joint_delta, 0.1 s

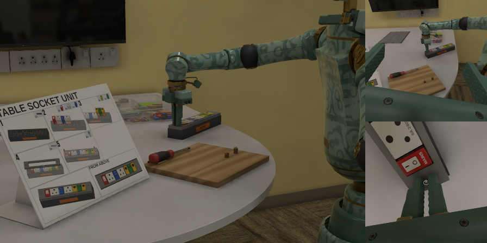R joints 85 38 -75 67 -139 107 130, 622 -307 61, 0 -1 -100, -68 74 0, 8. L joints 33 46 79 140 -77 117 -42, 221 307 445, 53 -85 -7, -82 -49 -30, 110. Torso joints 230. Base. Camera 608 1715 545, 0 -97 -23, -100 0 0

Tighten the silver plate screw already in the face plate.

R487498524499478515648492 L500500500500500499501500 B500500500
